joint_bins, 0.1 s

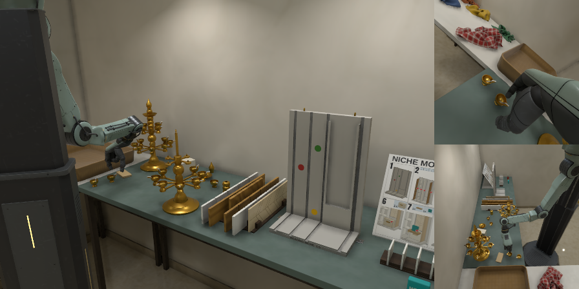R joints 35 14 75 37 -89 -89, 522 -158 882, -2 1 -100, 59 80 0, 33, tips 19 20 148, 20 92 150, 8 53 90, -13 48 80. Torso joints 827. Base. Camera -1175 -429 1484, 95 -14 -29, -15 -99 -3

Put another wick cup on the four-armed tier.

124 132 121 128 128 123 74 128 128 128 128 128 128 128 128 128 128 128 128 128 128 128 128
